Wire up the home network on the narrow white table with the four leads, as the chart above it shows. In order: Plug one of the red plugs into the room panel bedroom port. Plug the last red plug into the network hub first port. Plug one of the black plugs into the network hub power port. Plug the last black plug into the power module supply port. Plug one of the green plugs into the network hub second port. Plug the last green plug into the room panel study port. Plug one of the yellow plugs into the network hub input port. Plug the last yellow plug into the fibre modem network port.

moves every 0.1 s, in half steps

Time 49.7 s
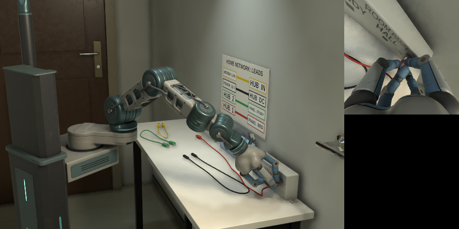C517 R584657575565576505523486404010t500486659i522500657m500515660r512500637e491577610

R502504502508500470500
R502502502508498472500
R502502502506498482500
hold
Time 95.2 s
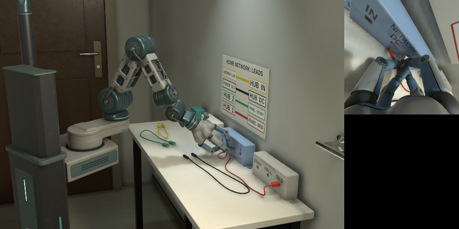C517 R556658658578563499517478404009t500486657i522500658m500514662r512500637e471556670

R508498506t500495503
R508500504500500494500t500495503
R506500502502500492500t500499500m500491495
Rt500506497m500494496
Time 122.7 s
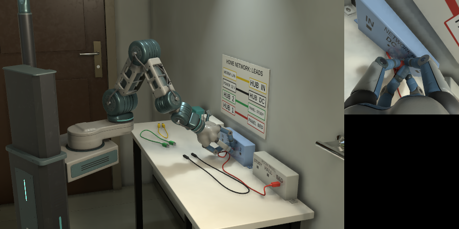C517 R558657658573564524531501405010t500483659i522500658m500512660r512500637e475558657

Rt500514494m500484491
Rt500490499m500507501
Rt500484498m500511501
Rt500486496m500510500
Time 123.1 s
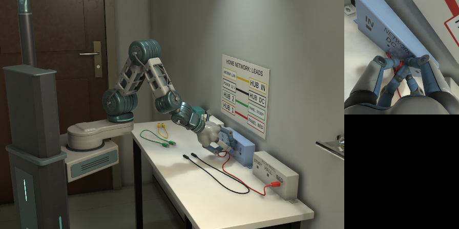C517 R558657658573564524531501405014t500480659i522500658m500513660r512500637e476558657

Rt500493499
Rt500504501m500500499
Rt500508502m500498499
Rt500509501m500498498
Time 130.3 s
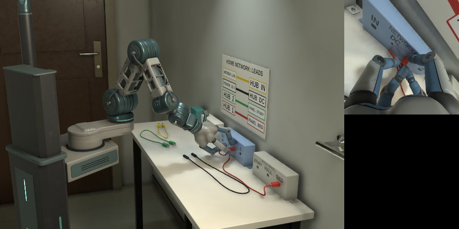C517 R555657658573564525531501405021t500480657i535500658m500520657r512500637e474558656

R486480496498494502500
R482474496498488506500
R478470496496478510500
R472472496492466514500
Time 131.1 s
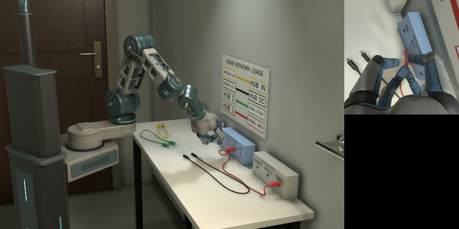C517 R544647657540581543574500433021t500480657i535500658m500520657r512500637e471553656

R492490500478442518500
R500494502476442516500
R504498502476442512500
R504500504476444510500
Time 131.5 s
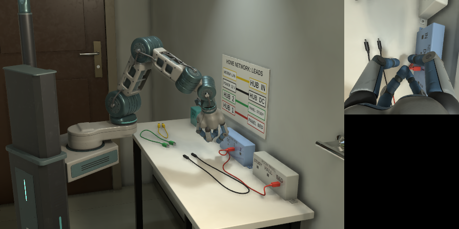C517 R543647657512591539596500470021t500480657i535500658m500520657r512500637e478555655

R502500504474444506500
R498504506472444504500
R486510506472444500500
R476518508472444498500
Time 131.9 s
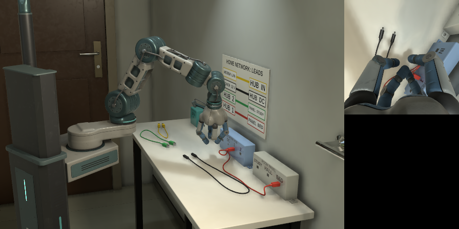C517 R541648657498597522599499512021t500480657i535500658m500520657r512500637e481556661

R466526508474448496500
R462530508476452494500
R466532504480462494500
R476530502484472496500
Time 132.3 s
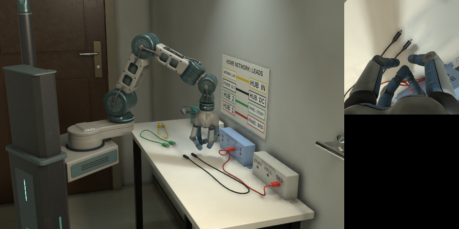C517 R534655658497600506590500544021t500480657i535500658m500520657r512500637e476553671

R488524500490486498500
R494516500496494498500
R498508500
hold
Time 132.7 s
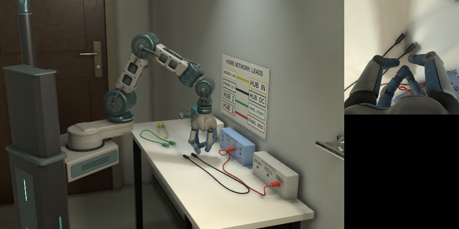C517 R533658658498600504588500548021t500480657i535500658m500520657r512500637e476553673

hold
hold
Rt500502500i513500500m500498500r496500506
hold
Rm500498500r496500505
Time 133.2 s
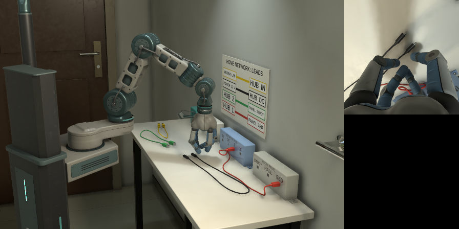C517 R533658658498600503588500548018t500482657i545500658m500519657r509500642e476553673

hold
hold
hold
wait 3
R488504508
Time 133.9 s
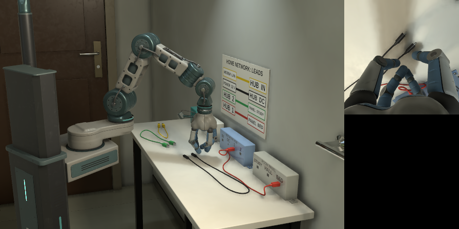C517 R533658658498600503588500548017t500482657i547500658m500518657r507500643e476553673

R476508516500498500500
R474514518500496500500
R478520514500496500500
R488522508
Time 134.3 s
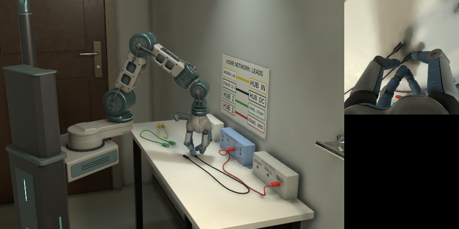C517 R528661662498600503587500550017t500482657i547500658m500518657r507500643e473553675

R496518504
R500514502
R498512502
R498508504
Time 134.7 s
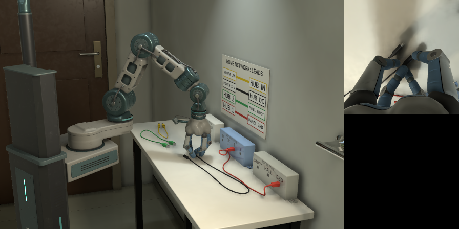C517 R527664662498600504587500550017t500482657i548500658m500518657r507500643e475553675

R498504502i500500499
hold
R500502500i499500499
hold
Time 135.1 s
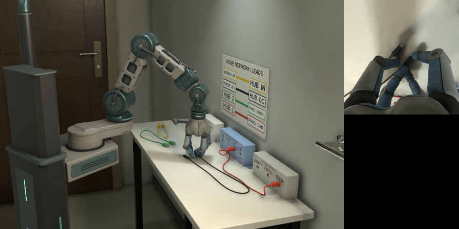C517 R527665663498600504587500550017t500482657i547500657m500518657r507500643e475553675

hold
Ri499500501
Rt500509500m500491500
Ri500500502
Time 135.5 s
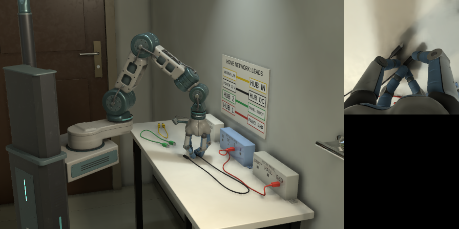C517 R527665663498600504587500550010t500486658i547500658m500515658r507500643e475553675

Rt500507500
hold
Rt500503499m500496499
Rt500504498i499500499m500494498
Rt500506498i499500498m500492497
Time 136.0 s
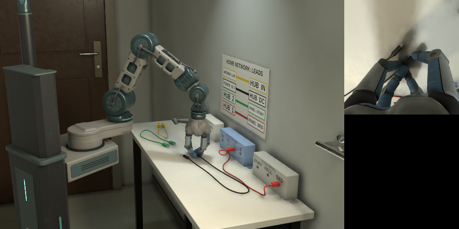C517 R527665663498600504587500550003t500489658i547500658m500511658r507500643e475553675

Rt500507497i499500497m500491496
Rt500508496m500490495
Rm500489494
hold
hold
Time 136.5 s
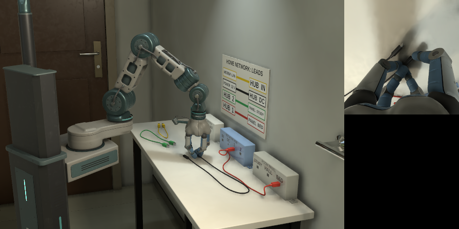C517 R527665663498600504587500550002t500490658i547500656m500511658r507500643e475553675

R500500500506500504500
R502498498514500508500
R504498496522500512500t500501499i500500502m500498499
R502496494526500514500t500502498m500497498
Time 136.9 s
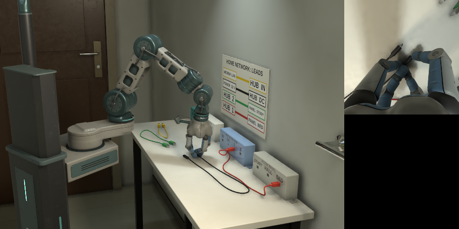C517 R527664663491598515587500550003t500489658i547500656m500511658r507500643e478555670

R502484494524500514500m500496497
R502474496518500510500t500504497m500495496
R500474500510500506500t500506497m500494495
R500478500506500502500m500492495
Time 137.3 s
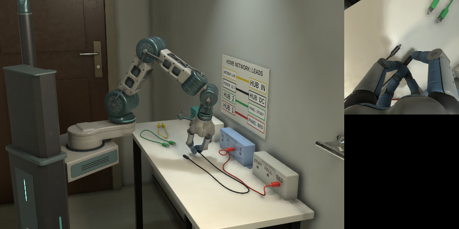C517 R527659662484595526587501550002t500490657i547500658m500511657r508500643e482556664

R500486500
hold
hold
hold
Rt500501501i489500500m500497501
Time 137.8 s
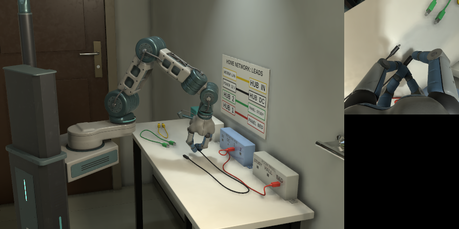C517 R527658662485595527587500550002t500490657i547500658m500511657r508500643e481556663

Ri485500500m500496501
Rt500502501i485500500m500494500
Rt500503499i489500499m500492498
Rt500505497m500491496
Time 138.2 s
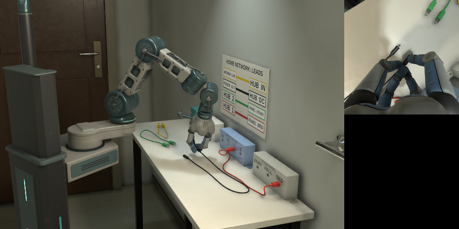C517 R527658662485595527587500550003t500489659i533500658m500511660r507500643e481556663

Rt500506496i498500500m500490494
Rt500507494i498500500m500494495
hold
hold
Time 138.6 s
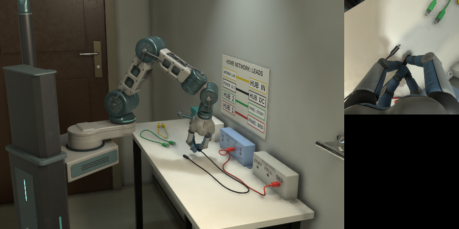C517 R527658662485595527587500550002t500490657i530500657m500510658r508500643e481556663

hold
hold
R500500500500504500500
R500500500502508502500
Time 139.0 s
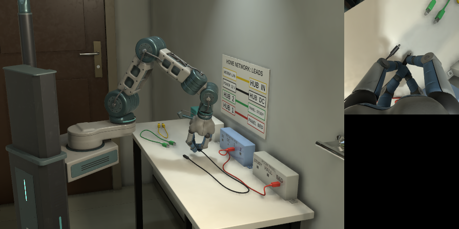C517 R527658662485595527588500548002t500490657i530500657m500511658r508500643e481556663

R500498500504516502500
R502496498506524502500
R502494498506532502500
R502494500506534502500
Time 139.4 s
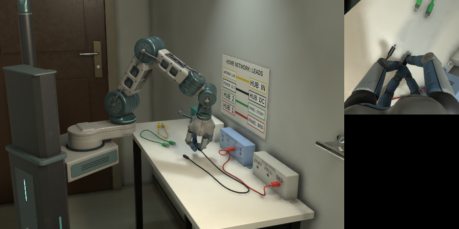C517 R528657662489594533595500530002t500490657i530500657m500511658r508500643e481556661

R500496500508536502500
R500496500508536500500
R502494500508536500500
R500494502508534500500
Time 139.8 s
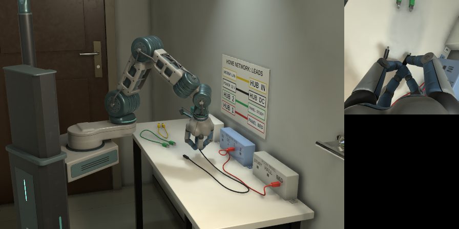C517 R528656663497592539600500507002t500490657i530500657m500511658r508500643e478555658

R500496500508534500500
R500496500508536500500
R500494500508536498500
R500494500508536498500
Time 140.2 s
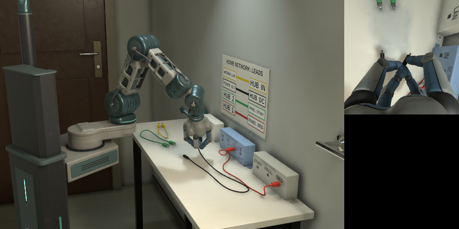C517 R529655663511589544597500477002t500490657i530500657m500511658r508500643e474553658

R502496502506534498500
R502496502506534498500
R502498504506536496500
R504498504506536496500
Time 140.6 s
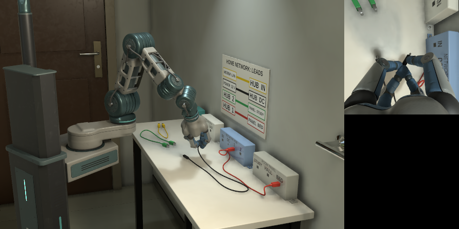C517 R530655663524587544588500452002t500490657i530500657m500511658r508500643e470552659

R506500504506536496500
R508500506506536496500
R508502508506536494500t500501501i501500500m500498499
R508502506506534494500t500502502i502500500m500497499
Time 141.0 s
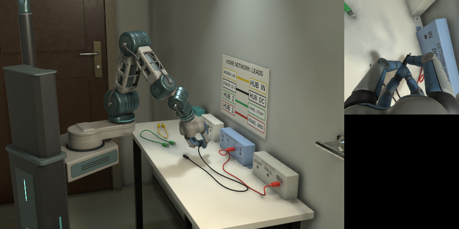C517 R532655665538584539572500430003t500489657i530500657m500511658r508500643e466550663

R508502506506534494500t500503502i503500500m500496498
R510500508504536494500t500504501i501500500m500494497
R512502510504536494500t500505499m500491496
R518504510504536494500t500505497i499500500m500489495e486502532
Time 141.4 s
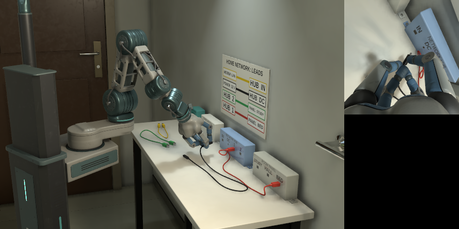C517 R535655666551580530550500414002t500491660i532500657m500512659r507500643e462549667

R528506512502532494500e492510534
R534508516502528494500e502506524
R538508514502522496500t500501497m500499499
R538508510500516496500t500501495m500498498
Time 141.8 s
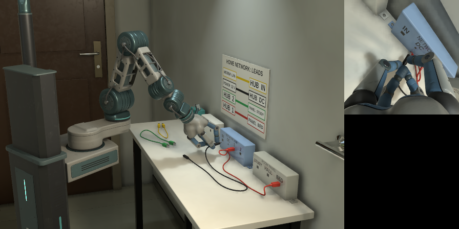C517 R543657669559578521533501406003t500489659i531500657m500511658r507500643e463551672

R526506512t500503494m500497498
R514504508500502500500t500504494m500495497
R508502500500502500500t500506496
Rt500508499m500493497
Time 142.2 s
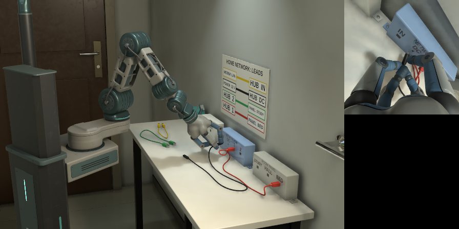C517 R546658670560578519530500405002t500489655i531500657m500510657r508500642e465552673

hold
hold
hold
hold
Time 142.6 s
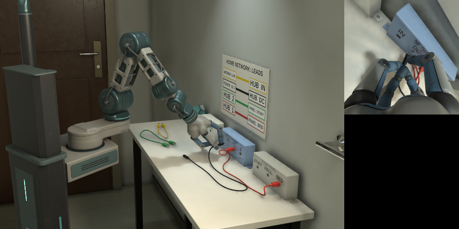C517 R546658670560578519530500405002t500491657i531500657m500512659r508500643e465552673

R500500502500506500500
R500500504500516502500
R500502506500524504500
R502502506500530504500
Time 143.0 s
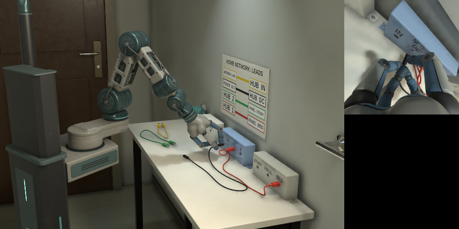C517 R546658670560579511517501402002t500491657i531500657m500512659r508500642e464552676

R504500506500526502500
R502500506500520502500
hold
hold
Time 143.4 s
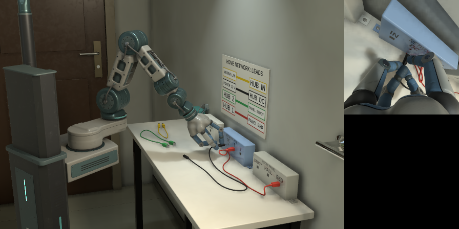C517 R546658671560580504505501400002t500491657i531500657m500512659r508500642e462551681

hold
hold
R502500502
R506500502500502498500
R510500502
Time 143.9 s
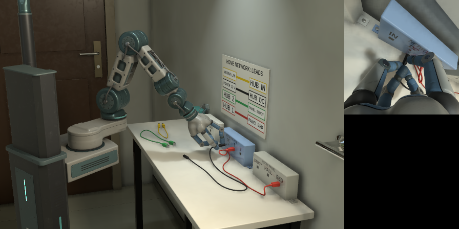C517 R547658671561579504505501400002t500491657i531500657m500512659r508500642e463552681

R510500502
R510500502
R510500502
R510498504
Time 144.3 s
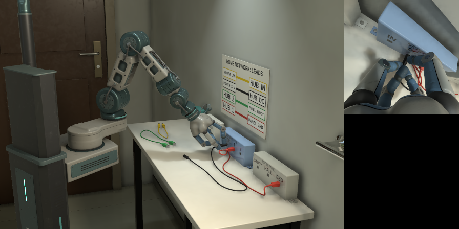C517 R549658672561579503505501400002t500491657i531500657m500512659r508500642e464552681

R510498504t500499501m500496498
Rm500494497
Rm500492496
Rt500501500m500490495
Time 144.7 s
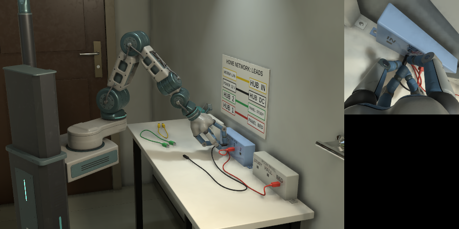C517 R549658672561579503505501400003t500489658i531500657m500511658r508500643e464552682

Rt500503499m500489494
Rt500505498m500488494
hold
Rt500508495m500492495
Rt500512492m500489492
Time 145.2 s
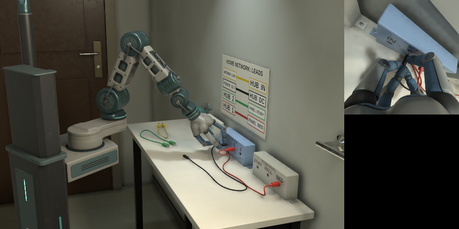C517 R549658672561579504505501400002t500490658i531500657m500510658r508500643e464552682

Rt500515489m500488492
Rt500518487m500484489
Rt500520487m500480487
Rt500521487i499500500m500479486
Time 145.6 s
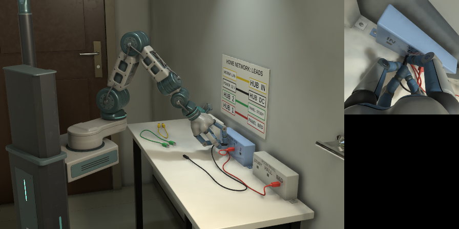C517 R550658672561579504505501400000t500492655i531500657m500510656r509500641e464552682

hold
hold
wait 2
R502500498500494500500
R502500498500486500500
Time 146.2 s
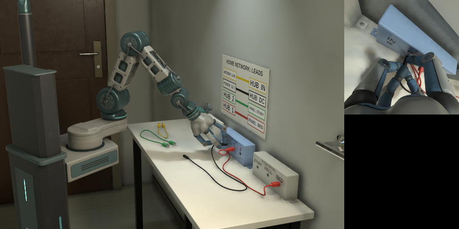C517 R550658672561579505508501400000t500493656i531500657m500511656r509500641e465552681

R502500496500482500500
R502500498500478500500
R502500498498476500500
R504498496498478500500
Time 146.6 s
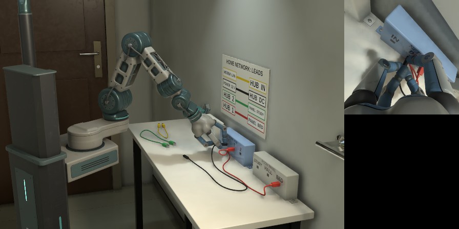C517 R550658671559579514524500403000t500493655i531500658m500510656r510500641e466552677

R508498500500484500500
R512498504500488500500t500501500m500494498
R516498508t500502501m500490497
R522500510m500485494r496500504
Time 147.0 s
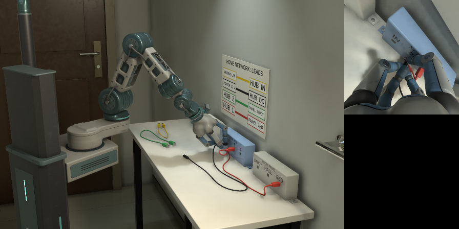C517 R551657671558580518530500405000t500492657i531500657m500511657r510500640e468553674

R526500510m500484493r493500506
R530498512t500505498m500481489r490500508
R530494512t500510494m500478486r487500510
R534494514
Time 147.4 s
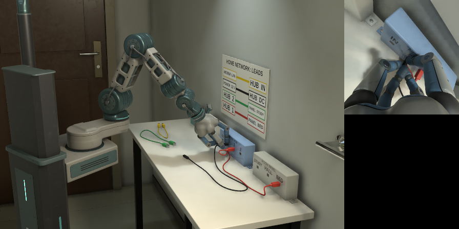C517 R552658672557580518530500404001t500489659i529500657m500509658r509500641e470554674

R536494514t500505496i502500501m500495496r497500502
Rt500509494i504500502m500493494r495500505
R530494512t500513491i506500503m500491494r493500507
R514500508t500519487i517500506m500485491r492500508
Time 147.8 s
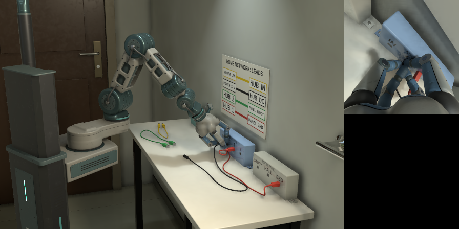C517 R554657672559579518530500405006t500487658i521500654m500513658r509500642e470554674

R502502504t500524484i524500507m500480488r490500509
R490504500t500528480i524500506m500479487r488500509
R484504498
R482502496
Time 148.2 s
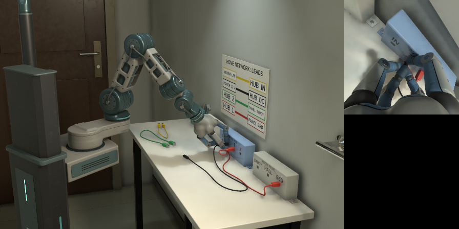C517 R551658672559579519530500405000t500494654i532500658m500512657r510500641e469553674

R490498496t500502501i502500501r497500502
Ri496500499r497500502
Rt500500501i494500498
Rt500503499i492500498r496500504
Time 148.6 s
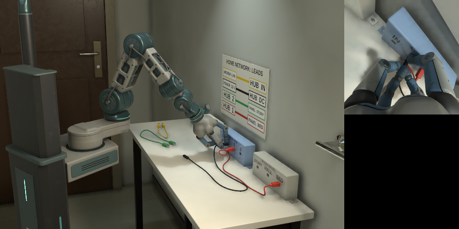C517 R551658672558579518530500405000t500492657i531500658m500509656r510500640e468553674

R496498500t500505498i497500499r493500506
R496498502t500507496i500500499r490500508
Rt500509495i504500500r487500510
Rt500510493i506500500r485500511
Rt500511492i508500501r482500513
Rt500512491i503500501r479500514
